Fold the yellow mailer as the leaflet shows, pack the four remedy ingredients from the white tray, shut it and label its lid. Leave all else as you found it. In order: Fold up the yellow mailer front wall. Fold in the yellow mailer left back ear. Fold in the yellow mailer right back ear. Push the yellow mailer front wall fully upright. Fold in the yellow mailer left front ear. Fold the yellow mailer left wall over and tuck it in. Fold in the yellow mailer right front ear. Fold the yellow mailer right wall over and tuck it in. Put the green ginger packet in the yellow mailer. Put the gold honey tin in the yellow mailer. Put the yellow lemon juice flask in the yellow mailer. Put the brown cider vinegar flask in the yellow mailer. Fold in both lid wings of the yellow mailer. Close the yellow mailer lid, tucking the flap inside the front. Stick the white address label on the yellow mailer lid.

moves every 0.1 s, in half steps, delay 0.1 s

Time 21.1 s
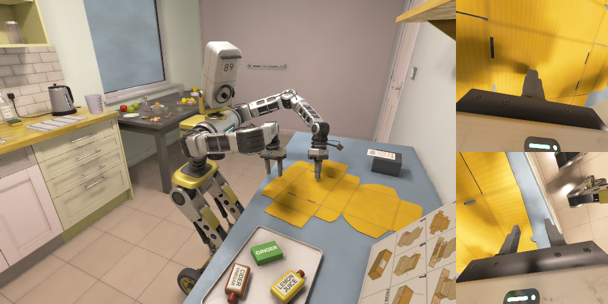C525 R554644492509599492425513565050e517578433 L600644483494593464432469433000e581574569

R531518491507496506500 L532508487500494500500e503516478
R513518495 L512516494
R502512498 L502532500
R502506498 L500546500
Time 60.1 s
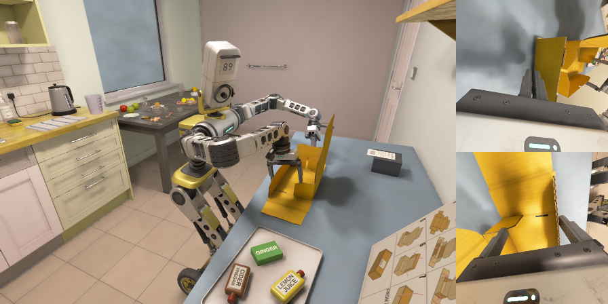C525 R557633461519598490415522547105e496579415 L609637535485574435448438441004e570589624

hold
L501532488513496495500
L496556481525492487500
L493548476523494489500
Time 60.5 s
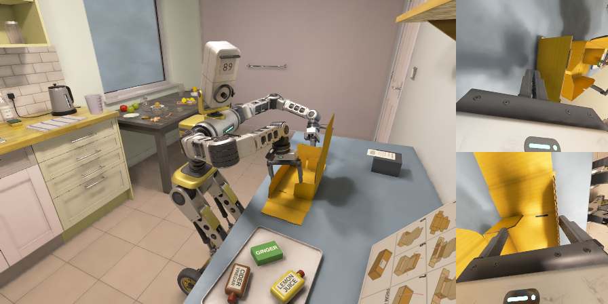C525 R557633461519598489415522547105e496579415 L608643533490580441447446435004e571588622

L495526478513496495500
L492514474
L489504469498500502500
L486482462488504506500
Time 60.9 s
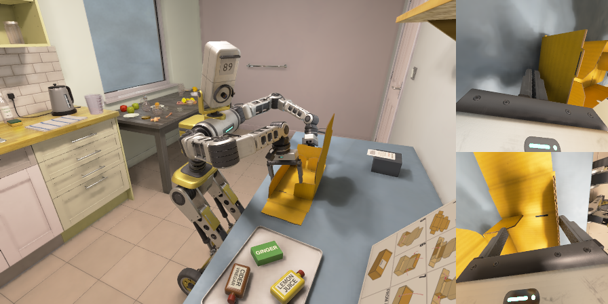C525 R557633460519598489415522547106e496579415 L606645529494583445448450431004e573587620

L481464457483506511500
L475454445481508512500
L469460436483508513525e510490482
L464474434488506508500
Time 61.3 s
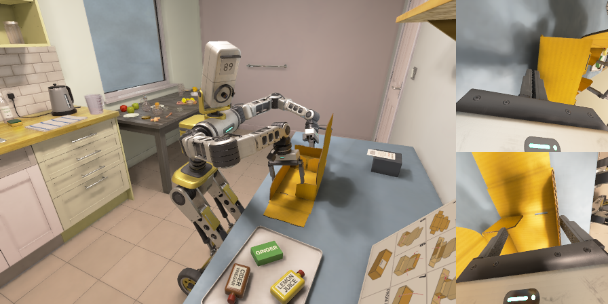C525 R558633460520597489415523547106e496579415 L603634523487575436449439439013e573586619

R496534499 L462488440497504505539
R503530497 L472488461502500500500
L480480471504500499518
L481484473511498496500
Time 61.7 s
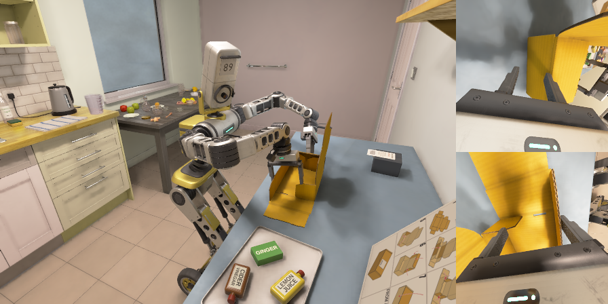C525 R557633460518598489414521547105e496579415 L597631515486576436449439439069e575583615

L481482467516498491500
R502534500 L481490465521496488500
L480500461523496489496
L474504443516498491500e512456439
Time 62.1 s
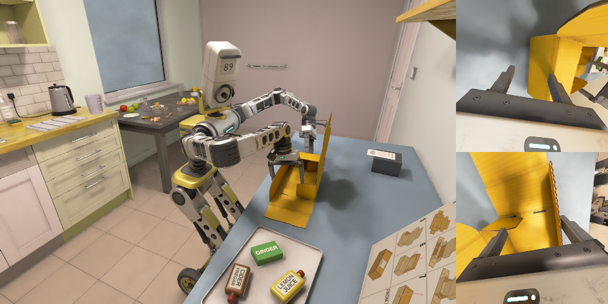C525 R558633459519598488414522547106e496579415 L595629513496586448447454428062e576576609

L464498430507500495491e511458433
L467504439510498494500e508464438
L478514460515498489490
L497520485521494480500
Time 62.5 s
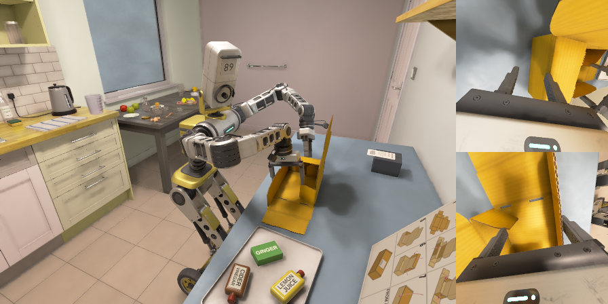C525 R558635459518598489414521547106e496580416 L592629505506591459446468422040e577568598

L505524497522492476500
L509536498523490472500
L509548496520490474500
L506548493514492483500
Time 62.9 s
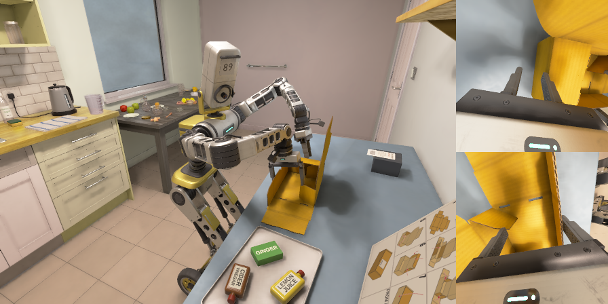C525 R558635459518598490414520547106e496580415 L593632506524592470447486416040e575561591

hold
L500512492
hold
hold
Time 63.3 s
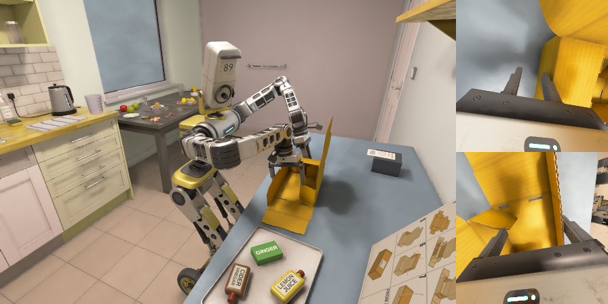C525 R558635459518598490414520547106e496580415 L593633506528592472449490415040e574559589

hold
hold
L508504500491504512500
L515496505481506522500e507532551
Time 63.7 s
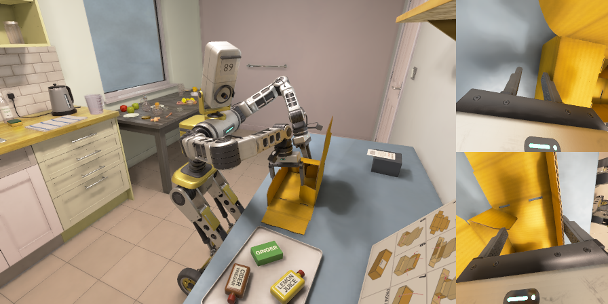C525 R558635459518598490414520547106e496580415 L594634506525592470448487416041e575561591

L513484505476506525500
L506478501478508526500
L499480494477510528500
L495486487477508528500
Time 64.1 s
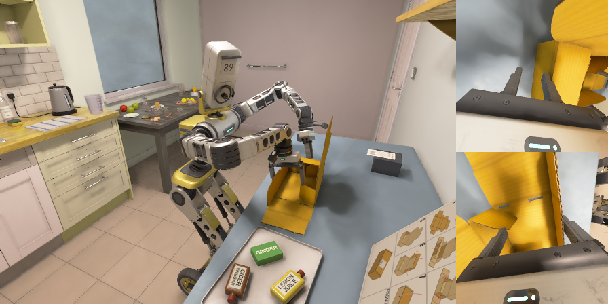C525 R558635459518598490414520547106e496580415 L595629506505588454448463423041e576569601

L489492475479508520500
L485500466481506512500
L479508467488504508500
L475512474e505498487
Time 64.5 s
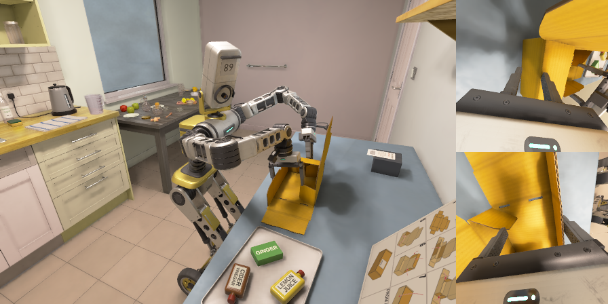C525 R558635460517598490414520547106e496580415 L592628502494582443450448431040e578575602

L475512476e504492484
L477512476500502502500e504494484
R496522501 L482512478
R496522501
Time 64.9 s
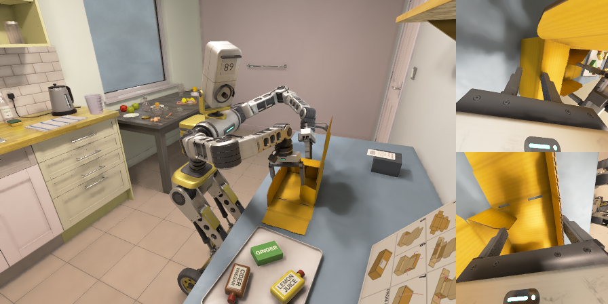C525 R558635460517598489414520547106e496580415 L591628501494581442450447431039e578574602

L484510480
R499522506 L490502492
R499522506506500508495 L491492496497500503511
R499518504 L482490480495500503500
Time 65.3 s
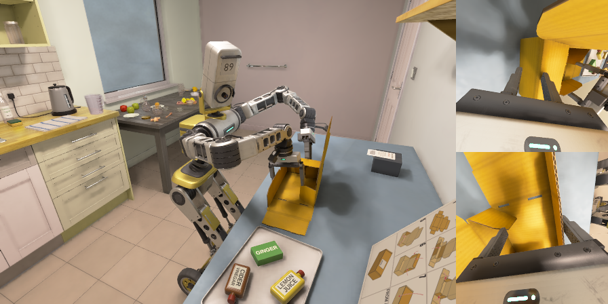C525 R558635459517598490414520547102e496580415 L589627500493581442450446432044e578574602

R500514502 L485496468
L487510468510496492500
L494524480524492485496
L502530492530490478500e489444438
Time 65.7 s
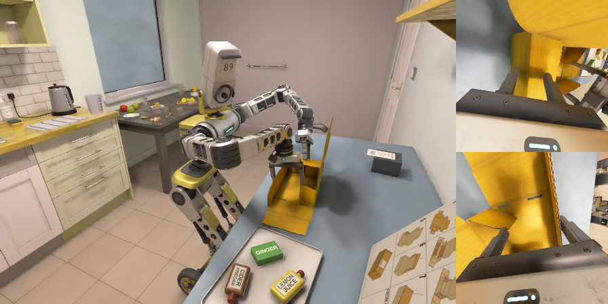C525 R558635459516598490414519547102e497580416 L587629495499585447450453427047e578569595

L507534497530490476493e486446435
L508532500530490476500e482450432
L508530500528488478494
L510522502524488477496
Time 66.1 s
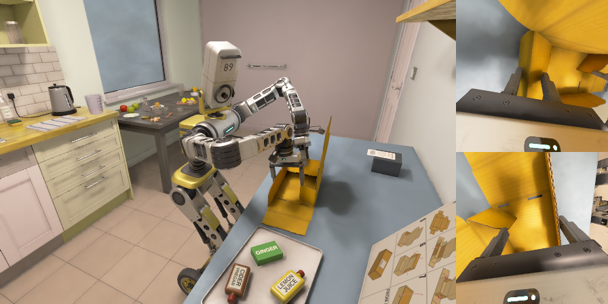C525 R558635459516598490414519547101e497580416 L587634495518592466450479416034e574558581

L508522500519490478500e487480448
L506514501512494484500e494492470
L504506501
hold
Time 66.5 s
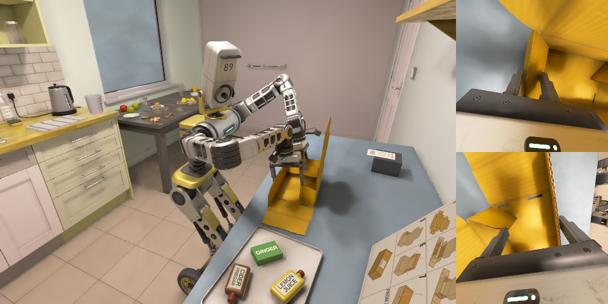C525 R558635459516598491414519547101e497580416 L588636495530592475453492412036e573555574

hold
hold
hold
L504516499505496489496e500502482
L506530499507492477490e500506463
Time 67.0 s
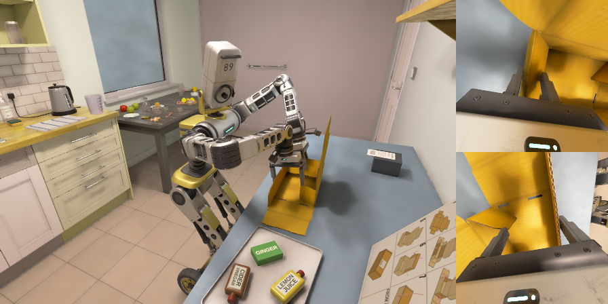C525 R558635459516598490414519547101e497580416 L588636495533591476453494412032e573555573

R500514502 L508540502508494483500e504512466
L508550502505496495490
L510550508511494498500
R500512502 L513552515517492496500
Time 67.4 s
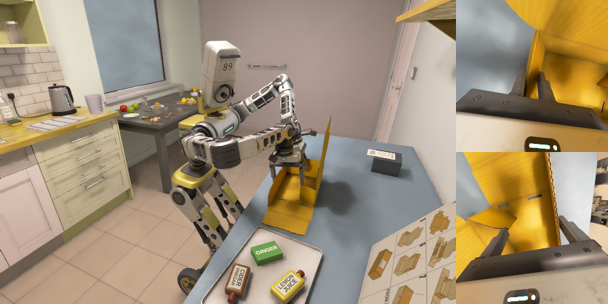C525 R558634459516598491414519547101e497580416 L589637496543588480456501410023e572555570

R500504500 L513558515517492496500
R502494498 L513568515513492497493e515534471
R504494499 L511582513511492498504e525550471
R507508497500500500500 L507506497500500502504e498498500
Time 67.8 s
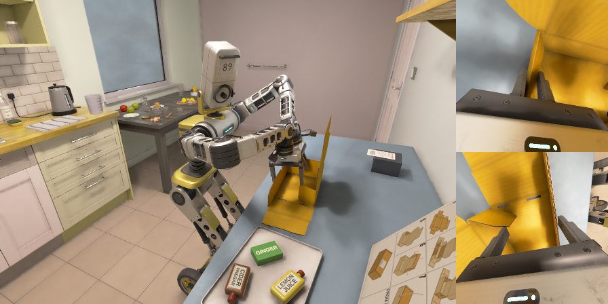C525 R558633459515599492413517547101e497580416 L589637497544588483457504410020e573557569

R507512497 Le491488494
L507504497504500499507
hold
hold
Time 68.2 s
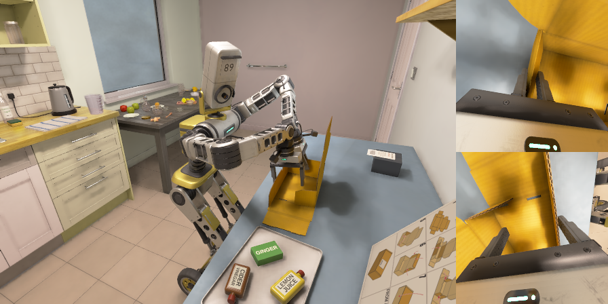C525 R558634459515598491414517547101e497580416 L590637496543589482456502410019e572556570

hold
hold
hold
hold
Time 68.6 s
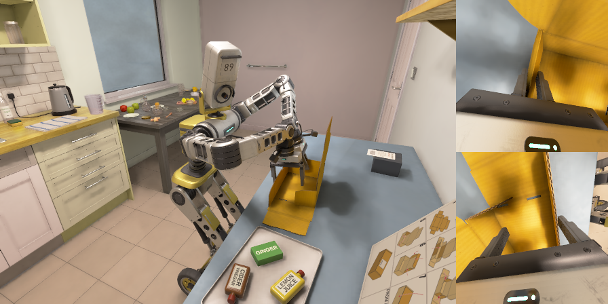C525 R559634459515599492414517547101e497580416 L590637496543589482456503410019e572555570

hold
hold
L500504500502500498500
hold
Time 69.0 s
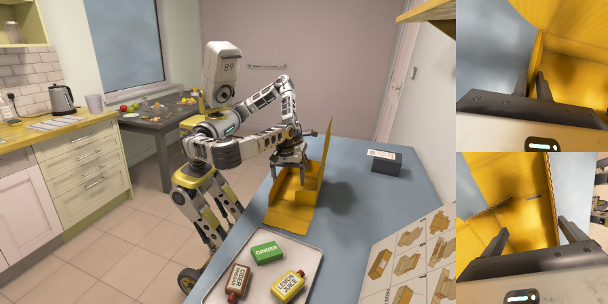C525 R559634459515599492414517547101e497580416 L590637496543589482456503410018e572555570

hold
L495504495500500500516
L490508490500500502500
L492520490500500502500
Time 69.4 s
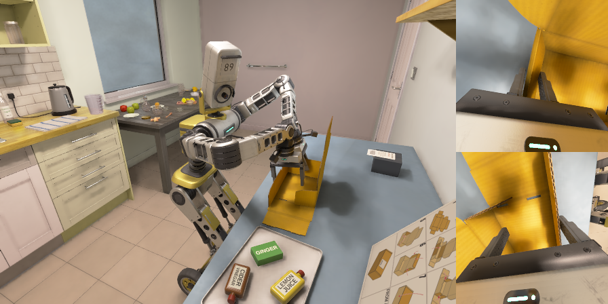C525 R558634459515599492413517547101e497580416 L589639495542589482456503410034e572556569

L499530496
L500536500
L500542500
L500546500
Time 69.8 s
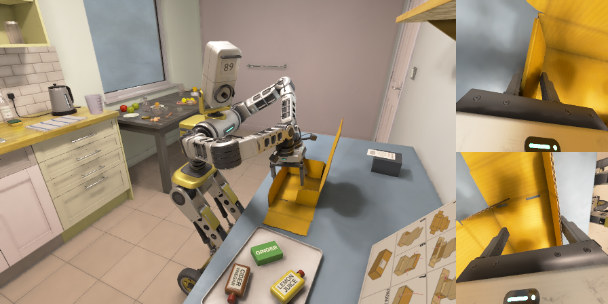C525 R558634459515598491414517547101e497580416 L589643495542589481456502410035e574558567

L500546502
L500546502503500503497
L500544502502500500508
hold
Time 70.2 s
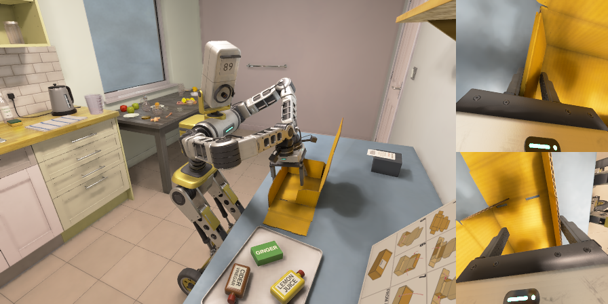C525 R558634459515598491414517547101e497580416 L589644495541590483456502410034e574559567

hold
hold
hold
hold
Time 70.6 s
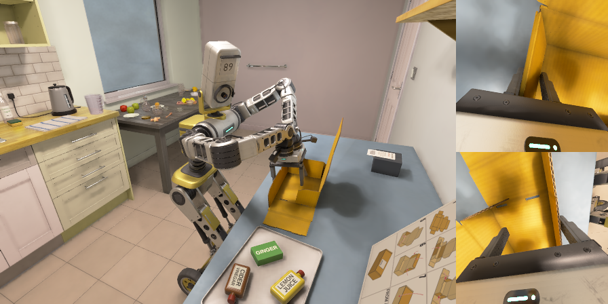C525 R558634459515598491414517547101e497580416 L589644495540590483456503410034e574559566

R505480497502496502500 L502526500499500496500
R503462486502492502500 L504512501501500496500
R488466452502494502500 L503504503501498494500
R475482419500498500509 L505496503502498492500e492488490
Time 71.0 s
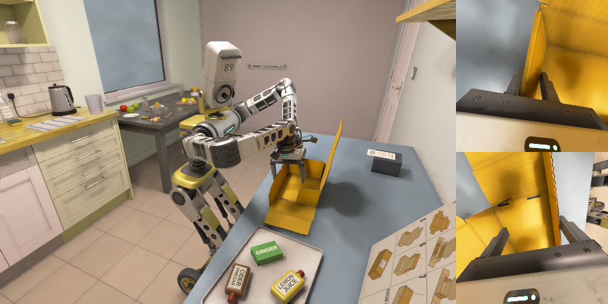C525 R557629453514599493412516544107e493579414 L589644495541590485458504409034e574559566

R478502434 L507496506504500491508
R490512473 L508498508506498493500
R495516497 L508500510505498495500
R494516501500500502500 L506500508505498495500
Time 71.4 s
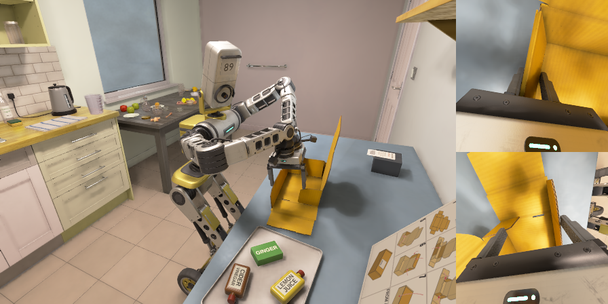C525 R554630447514599493412516544110e486581411 L590643497544589488459508409033e573557565

R496510501 L503500505
hold
hold
R500504502502500500493
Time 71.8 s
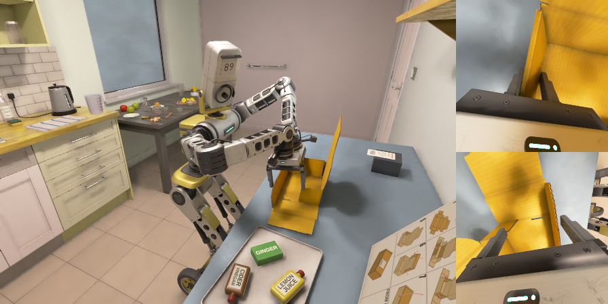C525 R554631447514599493412516544110e486581411 L590643497544589490459510409033e573557564

hold
hold
R498502502500500502500
L502502500
L502508500
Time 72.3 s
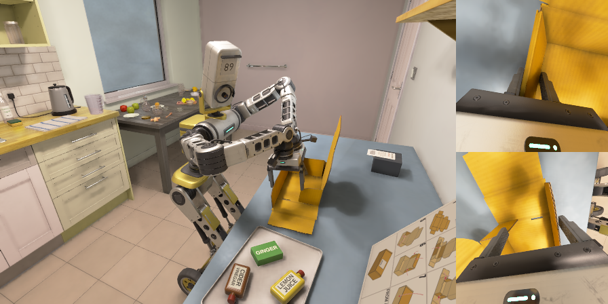C525 R554631447514599493412516544103e486581410 L590643497545589490459510409033e573557564

L502518500
L500528498
R502502498 L498536498e512526490
L498540500e514532491
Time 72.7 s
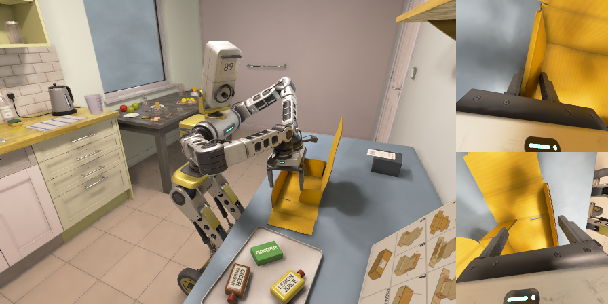C525 R553631447514599493412516544103e486581411 L590644497543590490459510409033e574559565

L498542500e513528489
hold
hold
hold
